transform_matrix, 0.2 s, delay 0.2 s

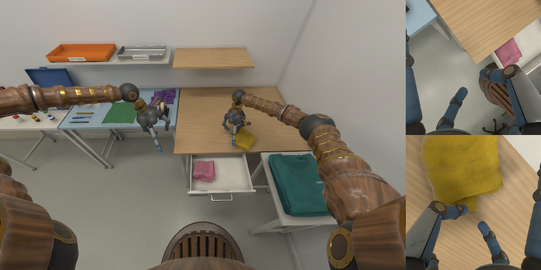R 803 -212 837, -1 -2 -100, 9 100 -2, 36, tips 0 -28 179, 146 0 158, 0 28 179, -144 0 159. L 662 243 989, 5 -26 -97, 20 -94 26, 44, tips 0 32 179, 146 0 158, 0 -32 179, -146 0 157. Base. Head 0 52. Camera 114 1 1659, 61 0 -79, 0 -100 0
right matrix: -0.996 0.088 -0.006 0.803 0.088 0.996 -0.024 -0.212 0.003 -0.024 -1.000 0.837; gripper: 0.036; thumb: 0.000 -0.028 0.179; index: 0.146 0.000 0.158; middle: 0.000 0.028 0.179; ring: -0.144 0.000 0.159
left matrix: 0.979 0.197 0.049 0.662 0.203 -0.945 -0.257 0.243 -0.004 0.262 -0.965 0.989; gripper: 0.044; thumb: 0.000 0.032 0.179; index: 0.146 0.000 0.158; middle: 0.000 -0.032 0.179; ring: -0.146 0.000 0.157
base: 0.000 0.000 0.000
head: -0.001 0.909

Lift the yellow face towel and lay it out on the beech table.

right matrix: -0.994 0.111 -0.009 0.802 0.112 0.993 -0.046 -0.209 0.003 -0.046 -0.999 0.826; gripper: 0.033; thumb: 0.000 -0.027 0.179; index: 0.146 0.000 0.157; middle: 0.000 0.026 0.178; ring: -0.146 0.000 0.157
left index: 0.147 0.000 0.157; ring: -0.145 0.000 0.158
head: 0.000 0.909
